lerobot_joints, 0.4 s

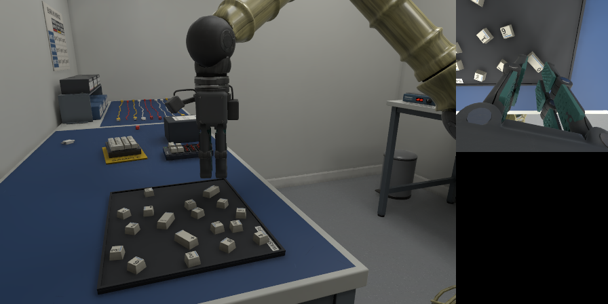R joints 143 19 39 105 -42 -60 47, 698 -58 929, 0 0 -100, 3 -100 0, 25. Torso joints 444. Camera 652 521 1129, 3 -96 -28, -100 -3 -1
{"j1.pos": 142.9, "j2.pos": 18.5, "j3.pos": 38.7, "j4.pos": 104.7, "j5.pos": -41.8, "j6.pos": -60.4, "j7.pos": 47.4, "grip.pos": 22, "t1.pos": 443.8}

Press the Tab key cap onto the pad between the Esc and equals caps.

{"j1.pos": 143.5, "j2.pos": 12.0, "j3.pos": 40.9, "j4.pos": 107.9, "j5.pos": -38.7, "j6.pos": -55.6, "j7.pos": 58.0, "grip.pos": 22, "t1.pos": 444.1}
